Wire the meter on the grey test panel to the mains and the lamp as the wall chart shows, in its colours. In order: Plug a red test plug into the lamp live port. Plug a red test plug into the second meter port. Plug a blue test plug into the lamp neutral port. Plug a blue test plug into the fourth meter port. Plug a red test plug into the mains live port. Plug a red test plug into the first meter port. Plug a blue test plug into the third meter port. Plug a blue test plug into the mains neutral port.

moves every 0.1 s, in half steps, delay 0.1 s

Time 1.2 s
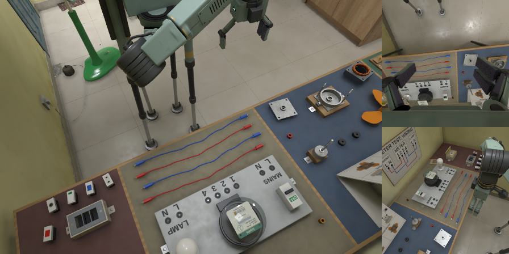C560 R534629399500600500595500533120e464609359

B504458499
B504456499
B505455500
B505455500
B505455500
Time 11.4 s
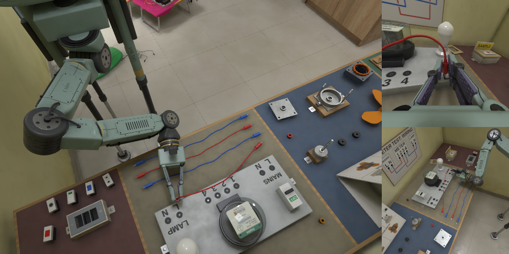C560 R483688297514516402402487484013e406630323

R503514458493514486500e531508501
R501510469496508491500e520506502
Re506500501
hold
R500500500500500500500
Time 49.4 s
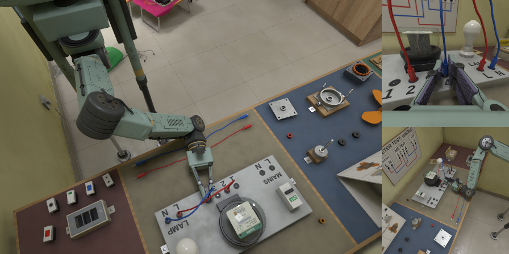C560 R507694300519507402402498481013e440625331

R500528498
hold
R500512500502498500500
R500506500500498500500
R500500500500500500500
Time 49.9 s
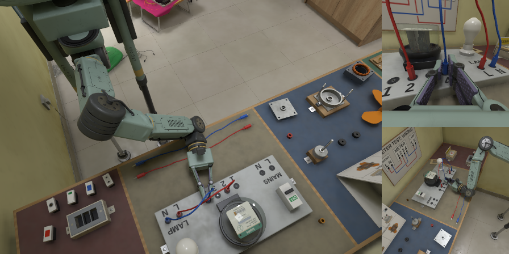C560 R507696300519507402402498481013e440626331

R500496500
hold
hold
R500496500500500500510
R500496500498500500508
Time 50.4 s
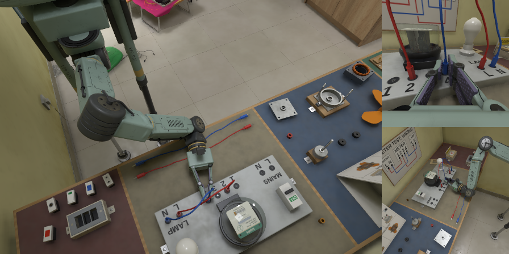C560 R507696300519508402402498481013e440626331

hold
R500502500500500500500
hold
hold
R497498516
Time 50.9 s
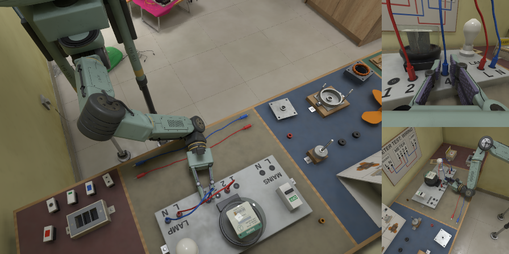C560 R507695300519507402402498481021e440626331

R493494531502500500500
R494484546511506496500e505484507
R497478551521512490500e497484503
R501474549527518488500e494488501
R502474548532520486500
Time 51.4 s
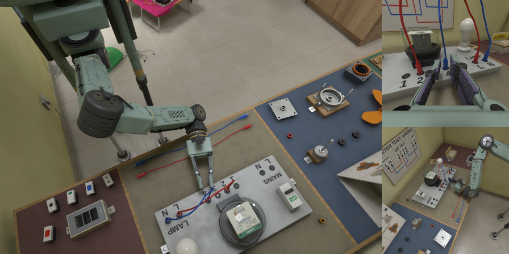C560 R506692310514516402401504486021e440623332

R502474546532520486500
R505478544531520488500
R511482543532520486500
R517486545532520486500
R523492546532520486500
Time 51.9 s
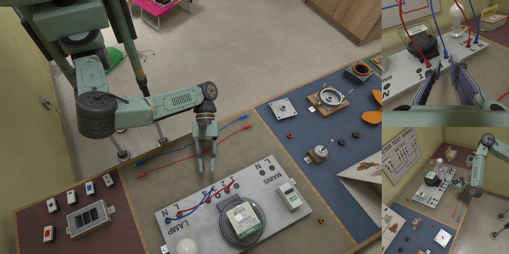C560 R507686322501543410402517507021e438623331

R530496548532520486503e525508508
R539502547532520486500e531498515
R543504548532518486500e536488522
R544506551532518486500e533498517
R543504548532518486500e530510513
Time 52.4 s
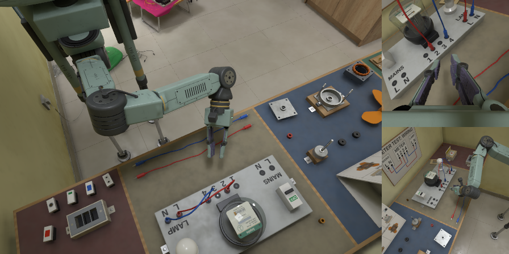C560 R517686334493567426407523530024e444624334

R543508548534520487500e528502514
R543506548532520486500e525498516
R544504551532518485500e524508511
R544506551532518485503
R545506549534518487500
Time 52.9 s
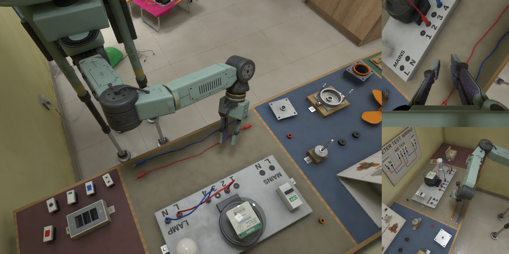C560 R528687347492586450418522552024e452626337

R545506549532518486500
R544506551532520485500
R542506550532520486500
R545506549534518485500
R545508547532518485500
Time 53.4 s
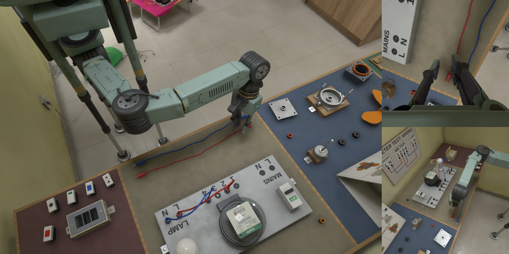C560 R540688360496597478431513571027e458633339

R538520541532520486500
R530530533530518486500
R517538518523514489500
R505538507518510492500
R500524502
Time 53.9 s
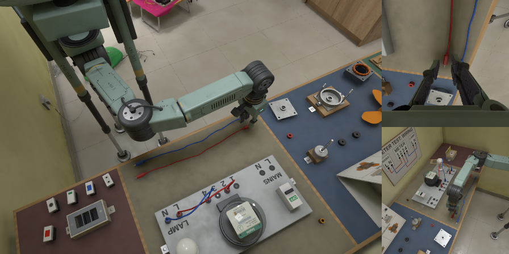C560 R547695368506600502443501582027e459642338

R500508500
hold
hold
R498510500
R498520500
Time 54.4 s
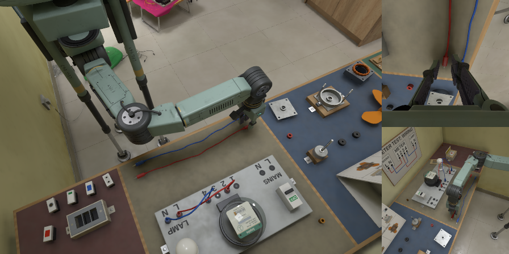C560 R547697368507600505444500583027e457645337

R498530498
R498534498
R498530498
R500520500
hold
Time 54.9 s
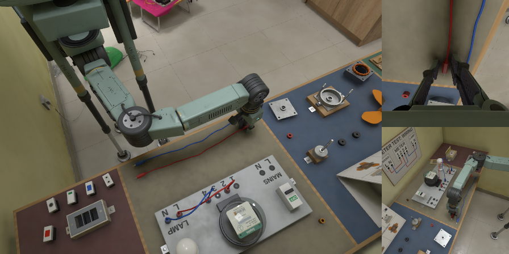C560 R547705368507600505444500583027e457649336

R500506500500500500473
hold
hold
hold
hold
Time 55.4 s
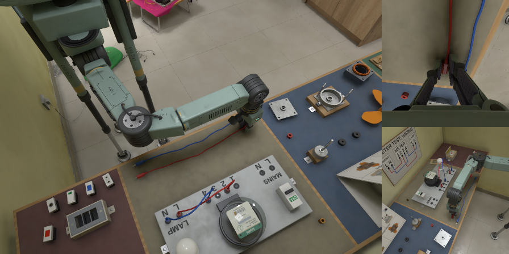C560 R547705368507600505444499583014e457649336

R500504498
hold
hold
R501488496494496501500
R501474494485490503500
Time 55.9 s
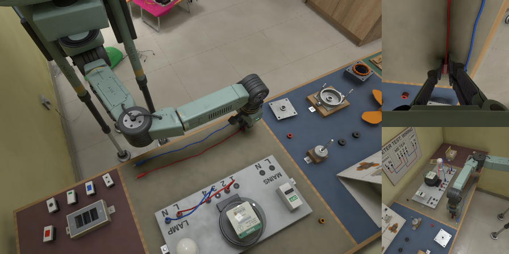C560 R547705368507600505444500583013e457649336

R504466491478484505500
R505468487472480508500
R506472481469478510500
R506474481467478509500
R507474479467480509500
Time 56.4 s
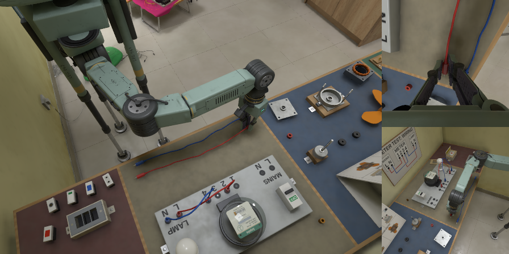C560 R548697365501599484431513572013e462640341

R506474481467478509500
R507478479469478510500
R507480479469478510500
R507484477469478510500
R507486477467478509500
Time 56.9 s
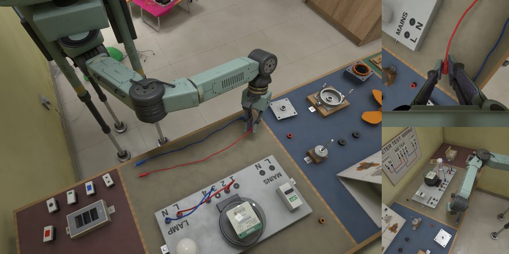C560 R550691359499589454416525549013e468631349

R507488477468478507500
R509492477470478508500
R509494477469478510500
R509498477469480510500
R509498475469478510500
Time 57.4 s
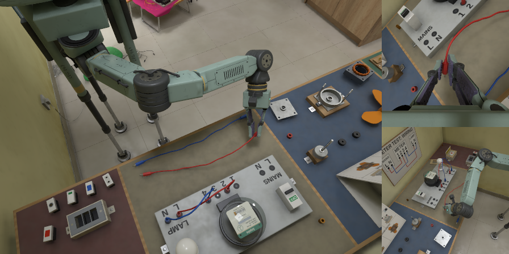C560 R552689353503574433408528526013e470627352

R509498475469478510500
R508498475470478508500
R507498477470478508500
R509498477469478510500
R509498475467478509500
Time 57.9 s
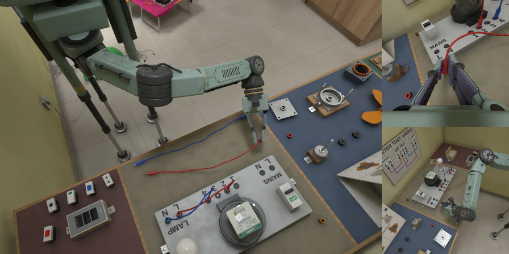C560 R554689347513554417403524500013e472625355

R509498475467478509500
R509498477469478510500
R511498478469478510500
R511498478470478508500
R512498474470478508500
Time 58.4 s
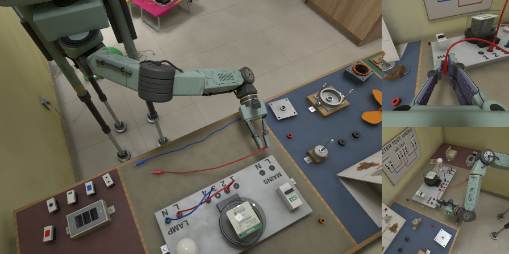C560 R556688340527531409404511476013e473624357

R513500468470478508500
R517506459472480508500e494522482
R522512454476484507500e493534476
R522516456482488506500
R518512465487490503500
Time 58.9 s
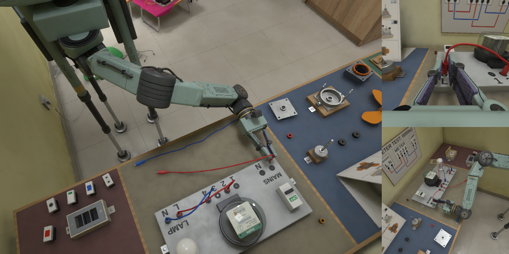C560 R561690331541511409409497459013e472627354

R508506481
R502502492
hold
hold
R500502500500500502500
R502504500
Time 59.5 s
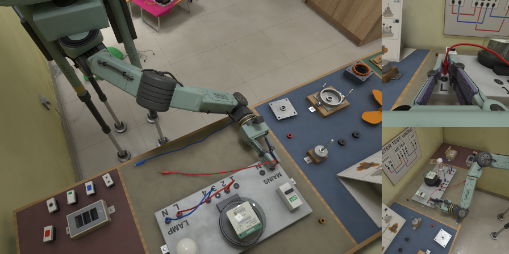C560 R563691327544507410410494456013e472629353

R502508500
R500510500
R500512500
R500510500
hold
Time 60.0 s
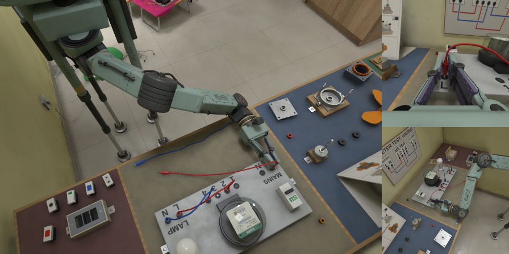C560 R563693327543508410410493456013e473631353

R500506500
hold
hold
R500512500
R500522498502500502500
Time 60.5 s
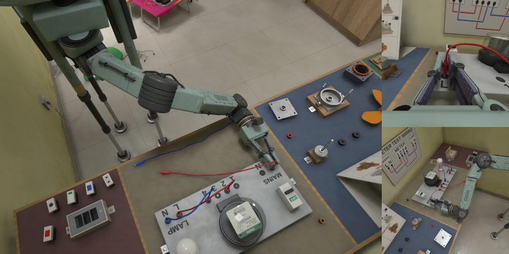C560 R563693327543507410410494456013e473631353

R500528498505500503500
R500530498507500504500
hold
hold
R500512500502500502500
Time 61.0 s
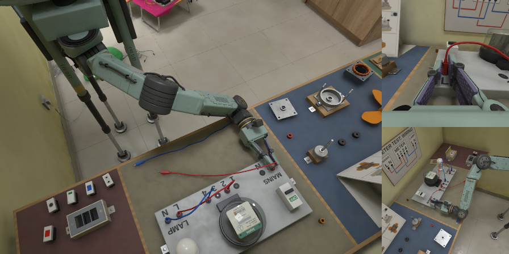C560 R563696327543508410410494456013e473633353

R498504502498500502500
R498500502
R498496502
hold
hold
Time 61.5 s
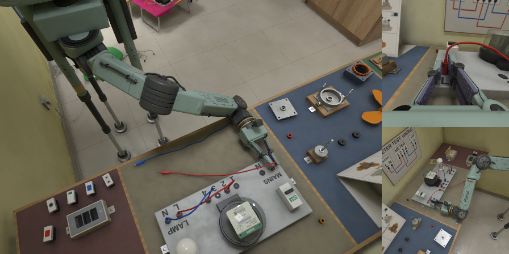C560 R563696327543507410410493456013e473633353

R500494500500500500510
R500494500498500500508
hold
hold
R500502500
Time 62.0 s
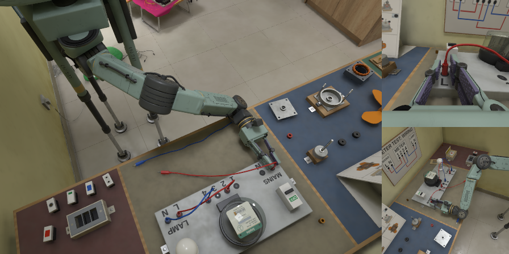C560 R563695327544507410410493456021e473633353

hold
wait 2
R493498513
R486492528502500500500e499482506
R478484536508496508500
R471478537513490517500
